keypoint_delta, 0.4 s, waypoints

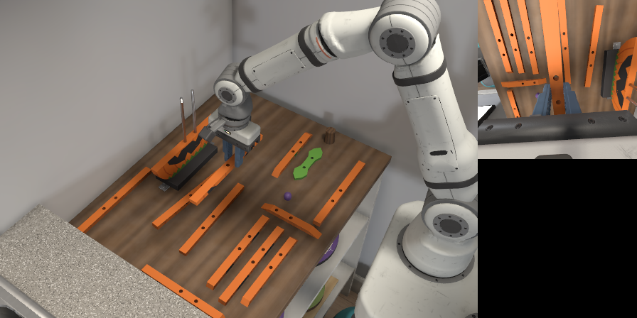R -10 957 901, -2 100 1, -81 -2 58, 19. Base. Camera 1168, 0 73 68, 100 0 0

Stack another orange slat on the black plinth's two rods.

R434436614479501514495497503 B500500500
